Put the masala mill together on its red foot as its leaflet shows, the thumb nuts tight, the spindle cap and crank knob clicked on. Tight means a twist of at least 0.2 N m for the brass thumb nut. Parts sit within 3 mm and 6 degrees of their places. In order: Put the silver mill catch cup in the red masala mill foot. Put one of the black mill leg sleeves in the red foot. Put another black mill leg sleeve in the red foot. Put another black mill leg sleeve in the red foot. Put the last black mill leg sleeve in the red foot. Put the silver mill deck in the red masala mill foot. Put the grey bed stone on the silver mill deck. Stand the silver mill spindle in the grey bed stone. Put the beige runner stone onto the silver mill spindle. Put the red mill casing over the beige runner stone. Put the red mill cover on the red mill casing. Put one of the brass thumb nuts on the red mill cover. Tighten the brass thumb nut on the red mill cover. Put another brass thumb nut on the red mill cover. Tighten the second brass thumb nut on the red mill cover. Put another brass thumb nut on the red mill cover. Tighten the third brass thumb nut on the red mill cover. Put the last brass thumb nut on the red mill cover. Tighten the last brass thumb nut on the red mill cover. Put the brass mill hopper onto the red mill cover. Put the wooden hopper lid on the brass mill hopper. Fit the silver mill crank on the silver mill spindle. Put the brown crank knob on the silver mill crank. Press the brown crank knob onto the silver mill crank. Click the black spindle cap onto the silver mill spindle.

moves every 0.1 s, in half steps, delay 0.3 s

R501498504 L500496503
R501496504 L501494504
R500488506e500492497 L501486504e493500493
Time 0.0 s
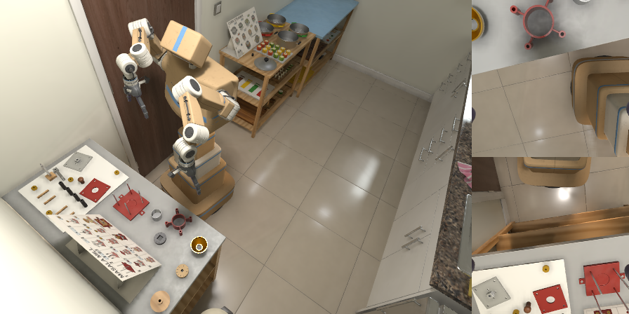C553 R405729484500600500570500429126t500426646i500574647e409666544 L474756401500600500430500571126t500575646i500426647e470674457

R500476506e500480497 L501476504e487494493
R499466504e500470497 L499466504e489484491
R500460503e503466494 L500458503e492478491
R501450504e507462496 L501450504e494472491
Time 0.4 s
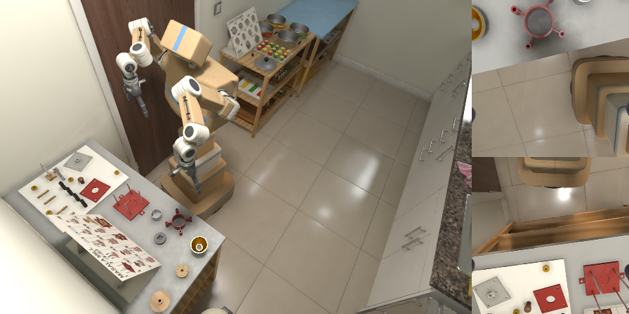C553 R406728485500600500570500429126t500426646i500574647e409665544 L474754401500600500430500571126t500575646i500426647e470674457

R501446504e510460496 L501446504e499468493
R500448506e509460497 L500446503e499466493
R500458506e501464496 L500456503e497470491
R500462503e500466494 L500460506e496472493
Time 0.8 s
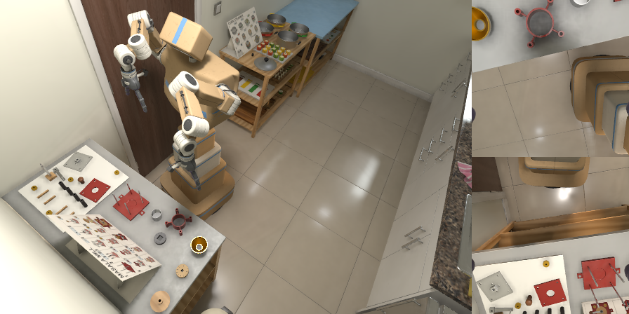C553 R406718484500600500570500429126t500426646i500574647e410656544 L474745401500600500430500571126t500575646i500426647e468669456

R500458503e501464496 L499458504e497468494
R500456506e501462496 L500454503e499466493
R500454506e501460496 L501452504e499466493
R501458504e499462496 L501458504e497468494
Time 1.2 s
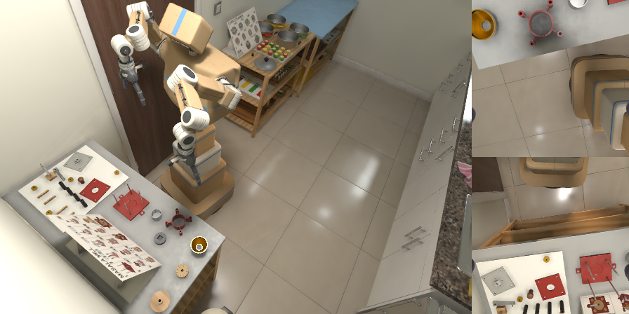C553 R406709484500600500570500429126t500426646i500574647e411647544 L474735401500600500430500571126t500575646i500426647e467661455

R501458504e500462494 L501458504e500464494
R500458506e500462494 L501456504e501462496
R500458506e501462496 L501456504e501462496
R500458506e501462496 L500456503e501462496
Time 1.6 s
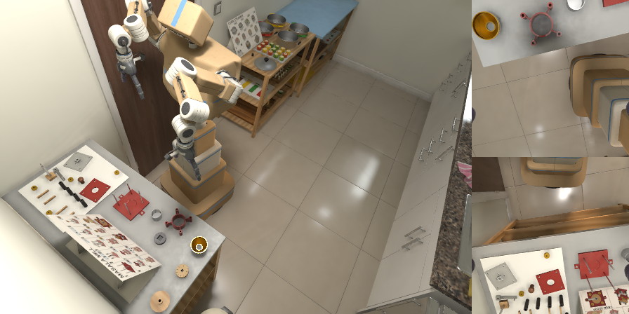C553 R406699484500600500570500429126t500426646i500574647e411638545 L474726401500600500430500571126t500575646i500426647e466653455

R500456506e501462496 L500454503e501460496
R500454503e501462496 L500454506e501460496
R501458504e500464494 L500458506e501462496
R500458506e500462494 L501456504e501460496
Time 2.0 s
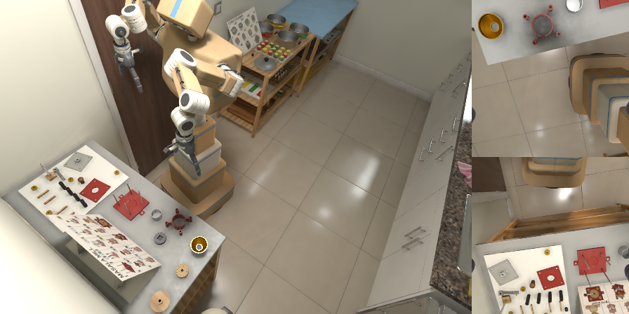C553 R406690485500600501570500429126t500426646i500574647e411629545 L474717401500600500430500571126t500575646i500426647e466645455

R500460506e499462496 L501456504e501460496
R500462506e496462496 L501460504e499462496
R500470506e490466496 L500470506e497468494
R501482504e494480494 L499480504e499480496
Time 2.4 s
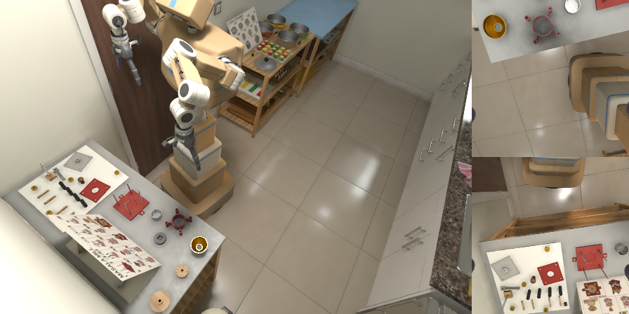C553 R405681484500600500570500429126t500426646i500574647e411620545 L474708401500600500430500571126t500575646i500426647e466635455

L500490503
R500496506
hold
hold
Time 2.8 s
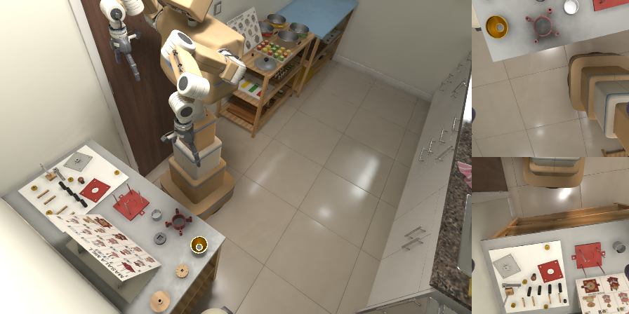C553 R406676484500600500570500429126t500426646i500574647e410612544 L474703401500600500430500571126t500575646i500426647e465628454

hold
hold
B500499504
B501498510
B502498516
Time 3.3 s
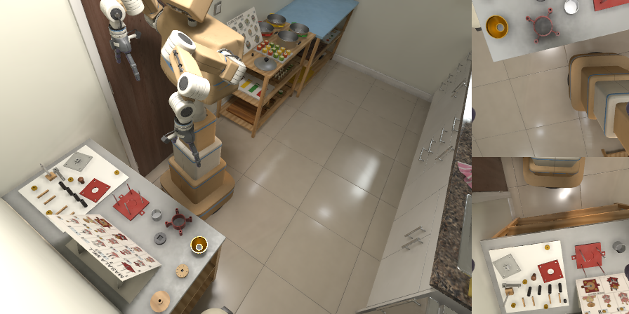C553 R406676484500600500570500429126t500426646i500574647e410612544 L474703401500600500430500571126t500575646i500426647e466628454

B503497522
B504495528
B505494534
B506494540
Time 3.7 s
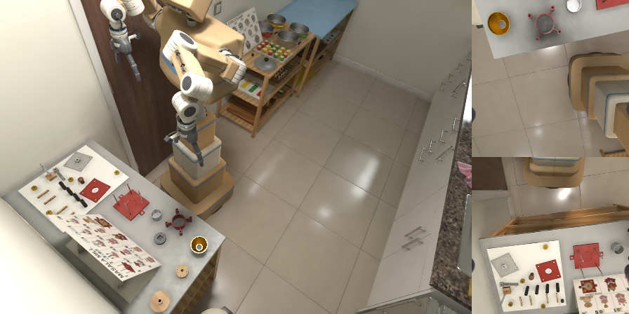C553 R406676483500600500572500431126t500426646i500574647e409612543 L477703402500600500428500569126t500575646i500426647e467628455

B506493546
B507492552
B508492556
B508491561
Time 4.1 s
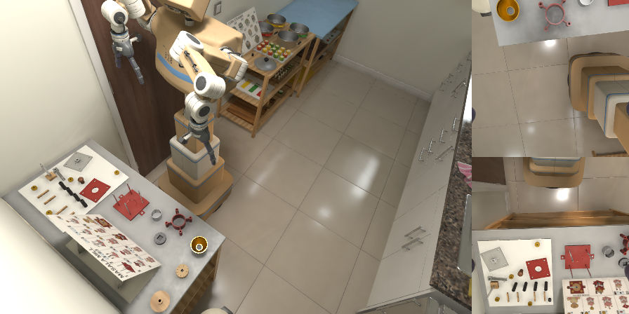C553 R410676477500600500579500438126t500426646i500574647e406612537 L488703403500600500421500562126t500575646i500426647e473628455

B509490566
B510489570
B510488573
B510488576
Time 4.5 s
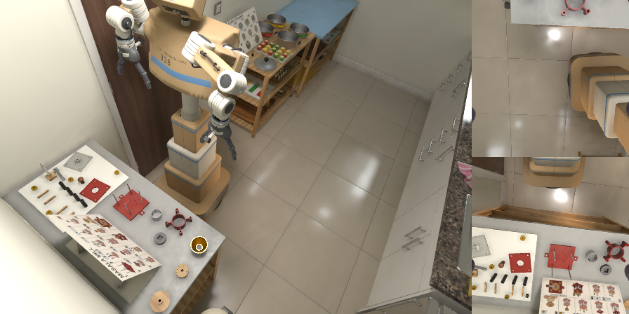C553 R417676468500600500588500453126t500426646i500574647e403612526 L507703408500600500412500548126t500575646i500426647e483628457

B511489578
B511488580
B511487581
B512487584
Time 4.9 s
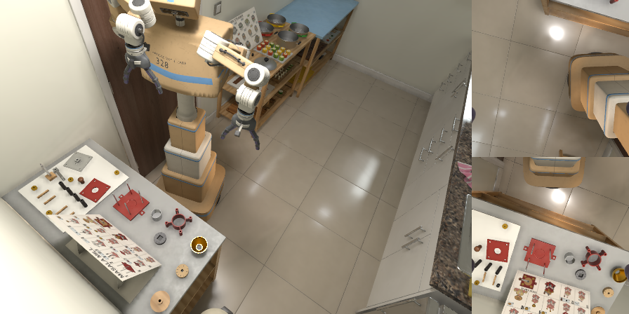C553 R428676458500600500596500473126t500426646i500574647e402612512 L529703420500600500404500527126t500575646i500426647e495628462

B512488584
B512487584
B512487584
B512487584
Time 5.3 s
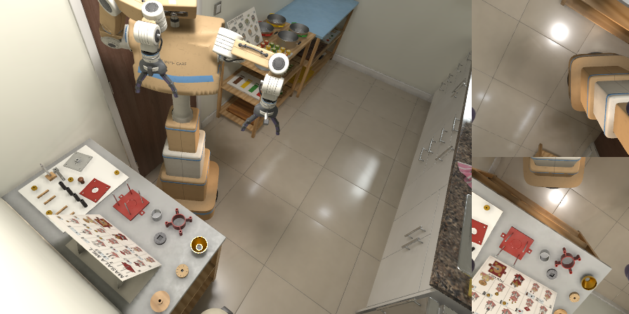C553 R443676451500600500600500498126t500426646i500574647e404612497 L550703439500600500400500502126t500575646i500426647e507628471

B511488582
B511488580
B511488577
B511488577
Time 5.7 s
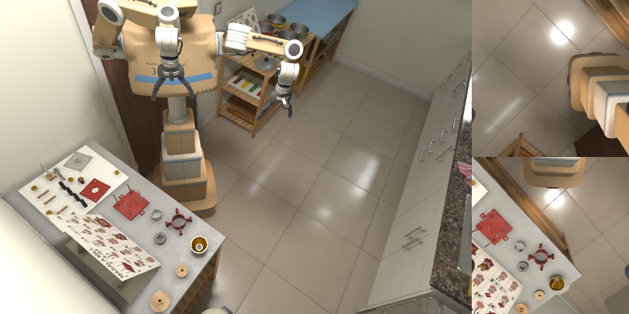C553 R460676447499600500597500524126t500426646i500574647e411612481 L566703463500600500403500477126t500575646i500426647e517628483

B510489571
B509490568
B509490565
B508491560
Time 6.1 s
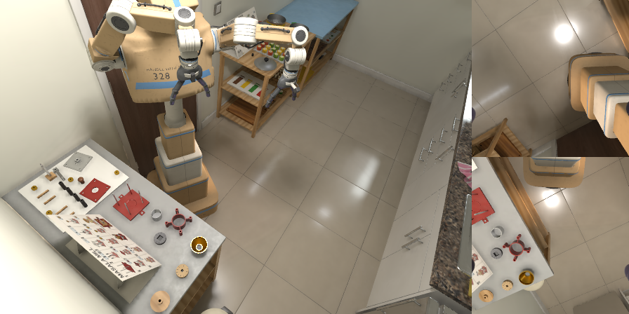C553 R476676447499600500589501546126t500426646i500574647e420612469 L575703488500600500411500454126t500575646i500426647e522628496

B507491556
B507492550
B506493545
B505494539
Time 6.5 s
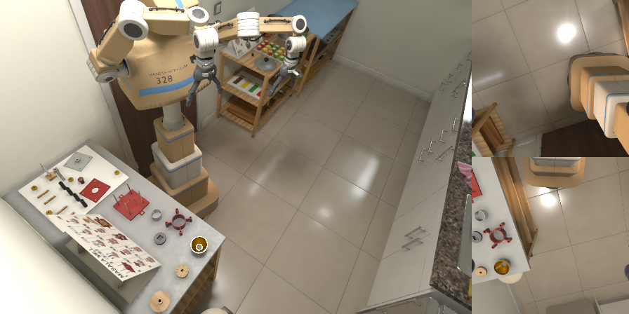C553 R489676451499600500578500563126t500426646i500574647e430612461 L578703511500600500422500437126t500575646i500426647e525628508

B505495534
B504496527
B503496521
L494496500 B502497515
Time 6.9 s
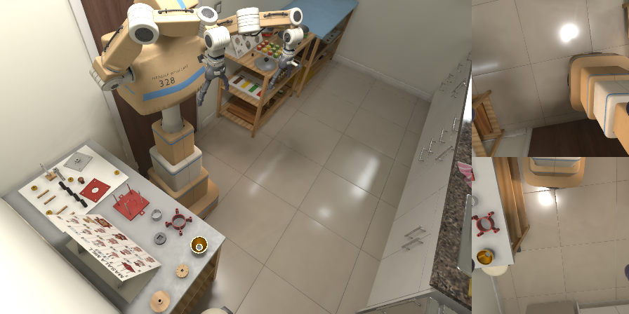C553 R497676455499600500568500573126t500426646i500574647e437612456 L578703526500600500432500427126t500575646i500426647e525628516

B501499508
hold
hold
hold
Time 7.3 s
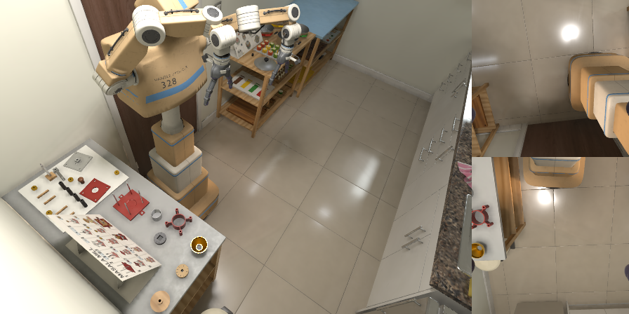C553 R502676457499600500563500578126t500426646i500574647e441612454 L577703534500600500437500422126t500575646i500426647e524628520

hold
hold
R485518490t500509500i500491500
R473540478500502500500t500512500i500488500
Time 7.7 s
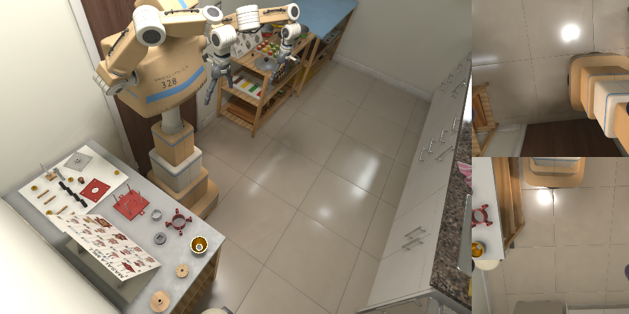C553 R502676457500600500563500578126t500426646i500574647e442612455 L576703535500600500437500422126t500575646i500426647e525628520

R462562467t500511500i500489500
R454576458500502500500t500508499i500490499
R451580456500502500500t500506500i500489500
R451582458500504500500t500505500i500489500
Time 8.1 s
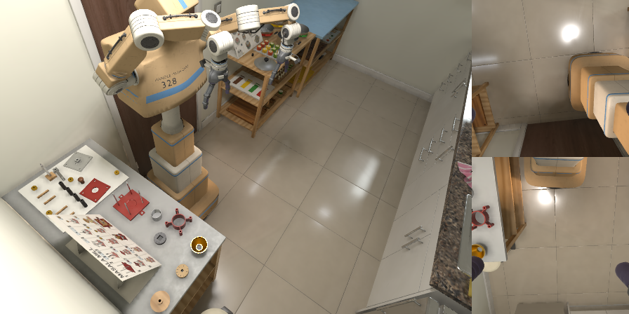C553 R499682454499600500563501577111t500436646i500564647e441612447 L576703535500600500437500422126t500575646i500426647e525628520

R451584458t500506500i500488500e487534423
R450584457500504500500t500507500i500489500e484536432
R448584456500504500500t500508500i500496500e485542436
R450586454500504500500t500508500i500495500e488546439
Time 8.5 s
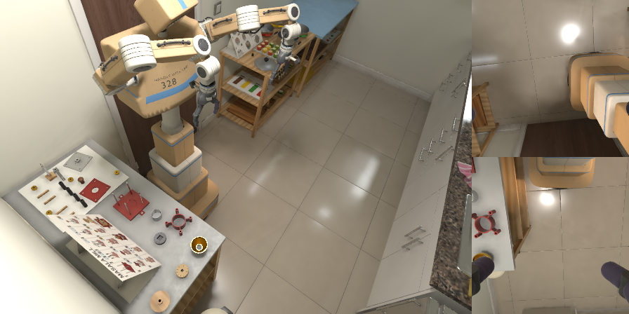C553 R489701444500600500565500576091t500444646i500551647e438618425 L576703534500600500437500422126t500575646i500426647e525628520

R452584454t500508500i500496500e489548446
R451584456500504500500t500503500i500499500e487550449
R452584457t500504500i500487499
R452584457499504499500t500501500i500499500
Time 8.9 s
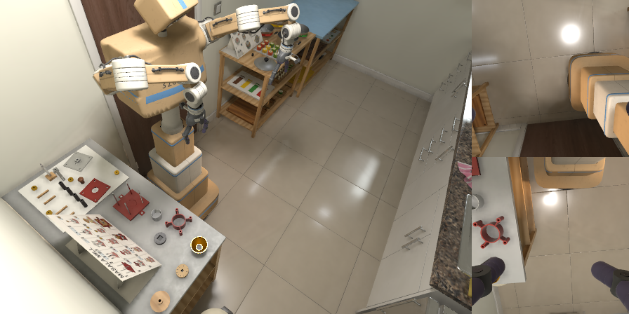C553 R479720434500600500567500574073t500453646i500543647e435627411 L576702534500600500437500422126t500575646i500426647e525628520

R452584457499504499500t500509499i500488498
R451584456500504500500t500502500i500504500
R452584457500504500500
R452582457499504499500i500507501e462584459
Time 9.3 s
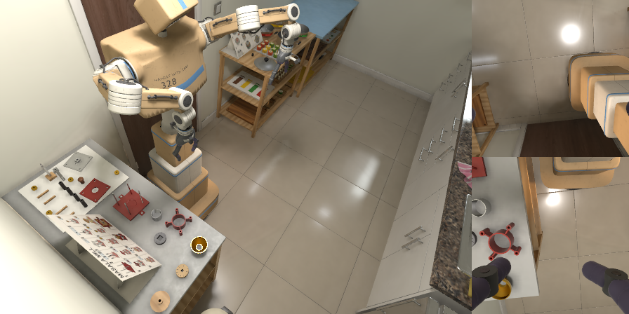C553 R469739424500600500569500572062t500458646i500536647e431638400 L576703534500600500437500422126t500575646i500426647e525628520

R451584456499504499500e451596458
R452584457499504499500e451592470
R451586456499504499500e449578477
R452584457499504499500e448576487
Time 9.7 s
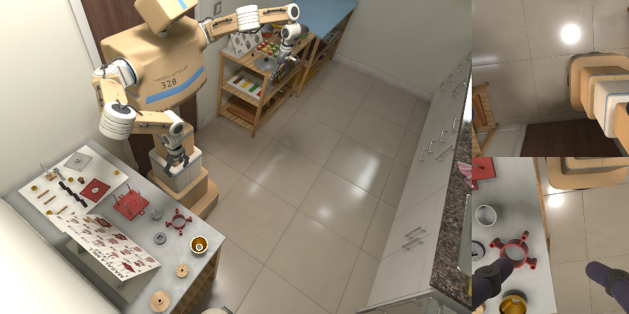C553 R459759415500600501571500570063t500460646i500539647e424654390 L576703534500600500437500422126t500575646i500426647e525628520

R455582457499504499500
R455582457499504499500
R455584457499504499500e459556501
R455584457e463558505
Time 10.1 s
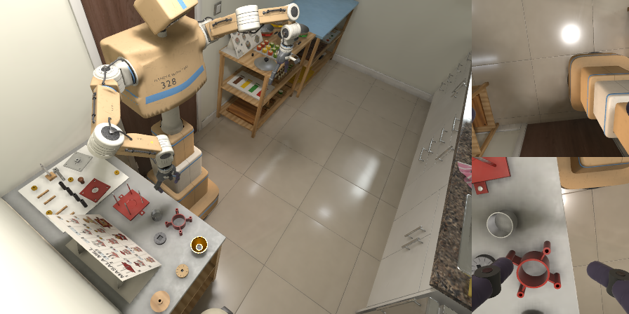C553 R448778405500600501573500568064t500460646i500540647e412673385 L576702534500600500437500422126t500575646i500426647e525628520

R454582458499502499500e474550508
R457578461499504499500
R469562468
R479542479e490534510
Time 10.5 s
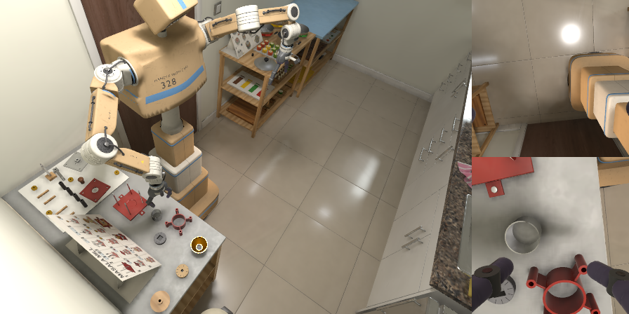C553 R439797395499600500575500566064t500460646i500540647e404685385 L576702534500600500437500422126t500575646i500426647e525628520

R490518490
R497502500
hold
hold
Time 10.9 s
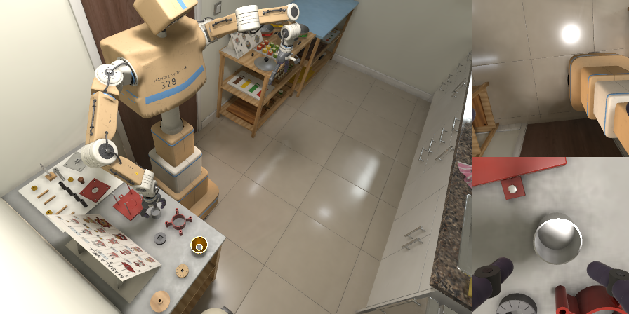C553 R432810388499600500576500565064t500460646i500540647e401694387 L576703534500600500437500422126t500575646i500426647e525628520

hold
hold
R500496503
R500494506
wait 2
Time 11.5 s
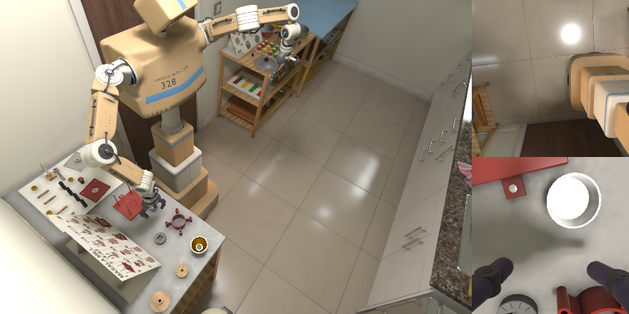C553 R432810388500600500576500565064t500460646i500540647e400694388 L576702534500600500437500422126t500575646i500426647e525628520

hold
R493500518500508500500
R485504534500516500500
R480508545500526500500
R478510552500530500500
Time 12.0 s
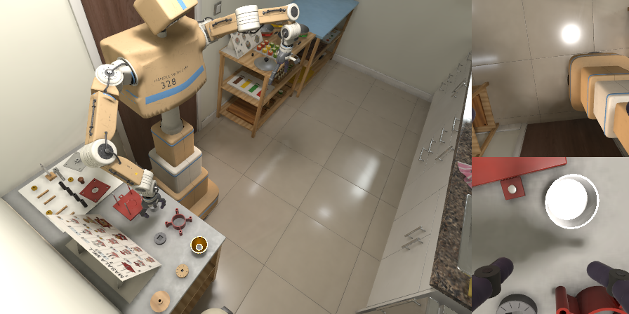C553 R432810388500600500576500565064t500460646i500540647e400694387 L576702534500600500437500422126t500575646i500426647e525628520

R481508546500526500500
R485506537500518500500
R493510521499510499500
R497518508
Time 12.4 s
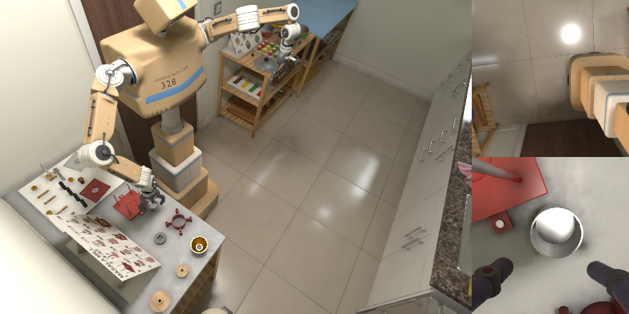C553 R428812397500600500586500551064t500460646i500540647e397697388 L576702534500600500437500422126t500575646i500426647e525628520

R499518501
R500516503
R499508501
hold
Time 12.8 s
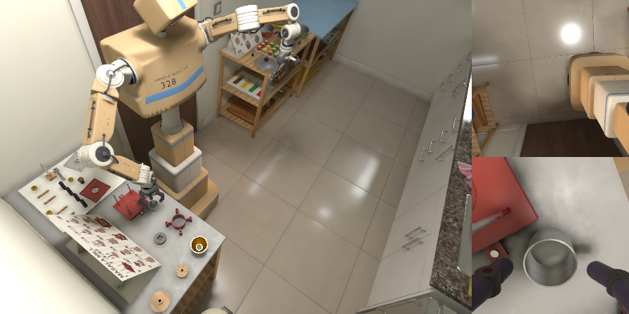C553 R426815402500600499590500543064t500460646i500540647e396700390 L576702534500600500437500422126t500575646i500426647e525628520

hold
hold
hold
Rt500505500i500495500
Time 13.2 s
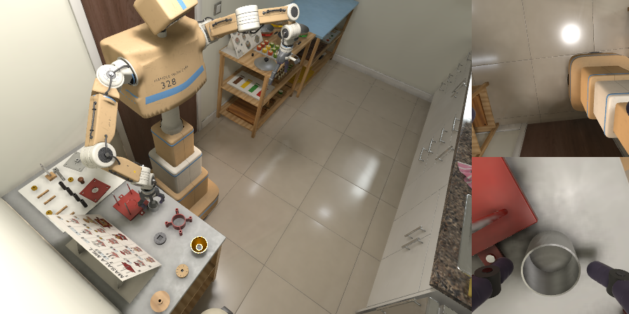C553 R426818402500600500590500543064t500460646i500540647e396701390 L576702534500600500437500422126t500575646i500426647e525628520

hold
Rt500505500i500495500
R500498503t500505500i500495500
Rt500505500i500495500
Rt500505500i500495500
Rt500505500i500495500
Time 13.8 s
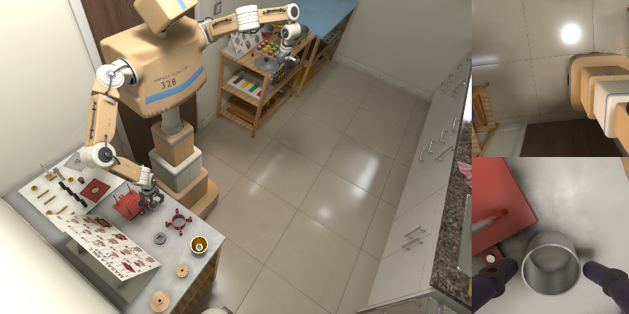C553 R426818402500600500590500543055t500464646i500536647e396701390 L576702534500600500437500422126t500575646i500426647e525628520

Rt500501499i500498499
Rt500504498i500493498
Rt500508498i500488497
Rt500510498i500486497
hold
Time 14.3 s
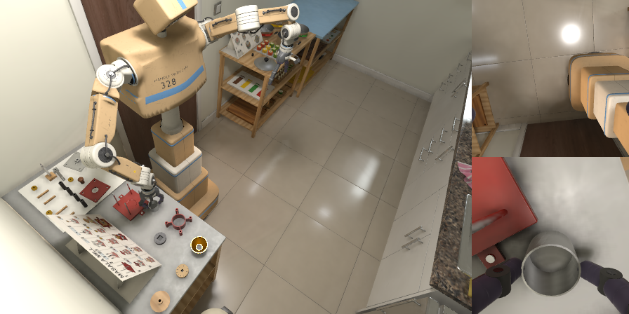C553 R426818402500600500590500543046t500469646i500532647e397701390 L576702534500600500437500422126t500575646i500426647e525628520

hold
R497472503500496500500
R496446501500494500500
R491422503500490500500
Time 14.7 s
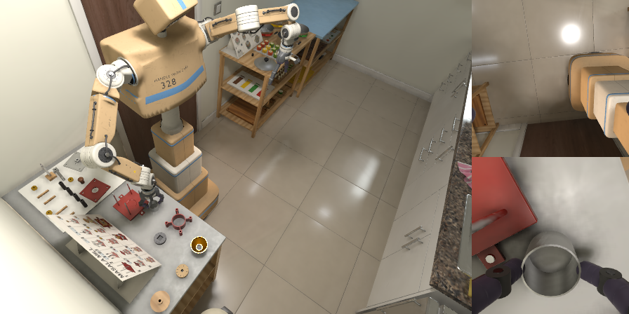C553 R426818402500600500590500543044t500470646i500530646e397701390 L576702534500600500437500422126t500575646i500426647e525628520

R487404504501486501500e469438480
R484396504501482501500e466434483
R482400504501482501500e462442490
R479408504501482501500e459450495
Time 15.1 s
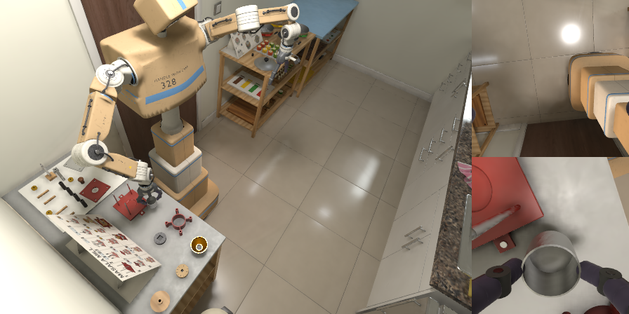C553 R425805402500600500587500549044t500470646i500530646e392695388 L576702534500600500437500422126t500575646i500426647e525628520

R473424504500484500500e459458501
R458446505500484500500
R442468506501486501500
R432488508500486503500
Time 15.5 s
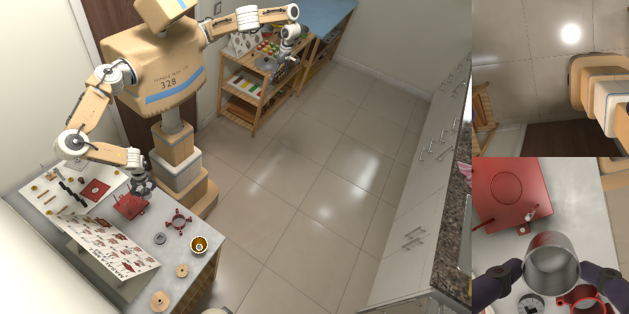C553 R421785402501600500580499560044t500470646i500530646e382682385 L576702534500600500437500422126t500575646i500426647e525628520

R428500509500486503500
R442514506500488500500
R463530505500488500500
R476554504500486500500
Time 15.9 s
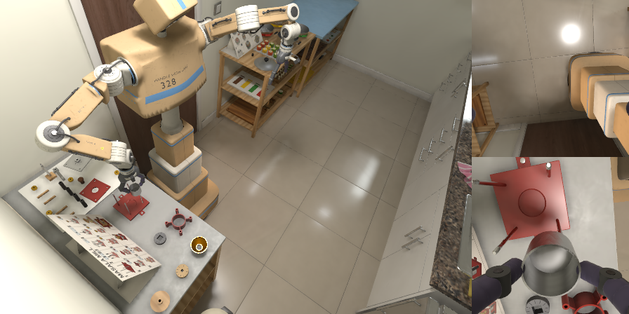C553 R408779403500600500573500568044t500470646i500530646e369677389 L576702534500600500437500422126t500575646i500426647e525628520

R482576504500484500500
R483590503500484500500
R482594504500484500500
R484580504499488499500
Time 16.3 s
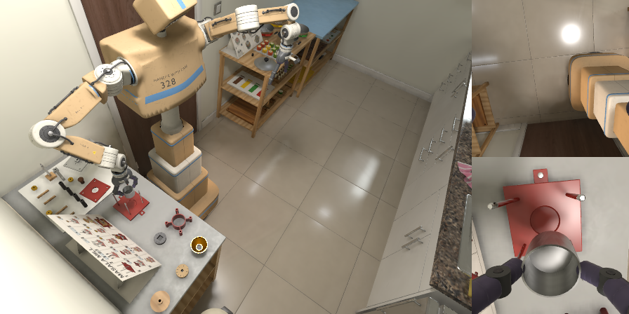C553 R401789404500600501566500575044t500470646i500530646e363678391 L576702534500600500437500422126t500575646i500426647e525628520

R490562504499492499500e518546507
R494536506
R497512506499498499500
hold
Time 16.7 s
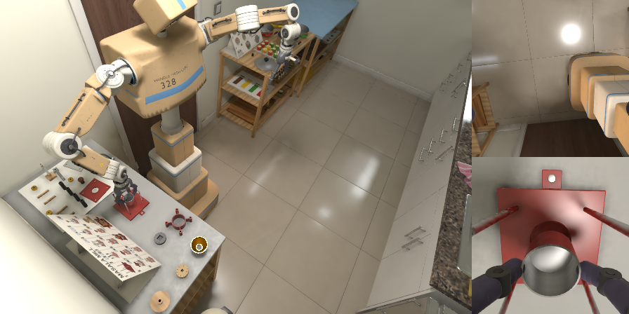C553 R397809404500600501558500582044t500470646i500530646e371688390 L576702534500600500437500422126t500575646i500426647e525628520

hold
hold
R500498500
R501502501
R500504503
